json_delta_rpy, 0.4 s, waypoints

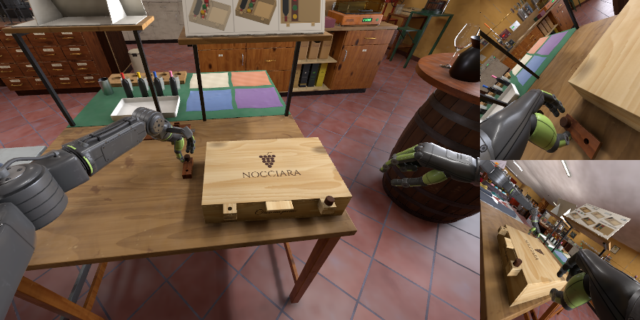R 420 -414 176, 39 41 -83, 58 59 56, 14, tips 15 26 124, 15 67 126, 6 43 74, -10 40 66, -21 39 60. L 695 125 56, 0 0 -100, -91 41 0, 37, tips 15 -21 124, 24 -73 125, 6 -72 125, -10 -40 66, -21 -39 59. Base. Head -6 42. Camera 105 -11 547, 74 -8 -67, -10 -99 0

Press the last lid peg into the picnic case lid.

{"right": {"position": {"x": -0.2, "y": 0.1, "z": 0.1}, "rotation": {"roll": 0.2, "pitch": -0.2, "yaw": -0.1}, "thumb": {"thumb_x": -0.2, "thumb_y": -0.2, "thumb_z": 0.1}, "index": {"index_x": -0.3, "index_y": 0.4, "index_z": 0.0}, "middle": {"middle_x": -0.2, "middle_y": 0.0, "middle_z": 0.2}, "ring": {"ring_x": 0.0, "ring_y": 0.0, "ring_z": 0.9}, "little": {"little_x": -0.1, "little_y": 0.1, "little_z": -0.3}}, "left": {"position": {"x": 0.2, "y": -0.4, "z": -9.4}, "thumb": {"thumb_x": 0.0, "thumb_y": -0.1, "thumb_z": 0.0}, "index": {"index_x": 0.0, "index_y": 0.2, "index_z": 0.0}, "middle": {"middle_x": -0.9, "middle_y": 0.1, "middle_z": 0.0}, "ring": {"ring_x": -0.1, "ring_y": -0.1, "ring_z": -0.6}, "little": {"little_x": 0.2, "little_y": 0.0, "little_z": 0.1}}, "base": {"forward": -0.1, "left": -0.1, "turn_left": 0.0}}
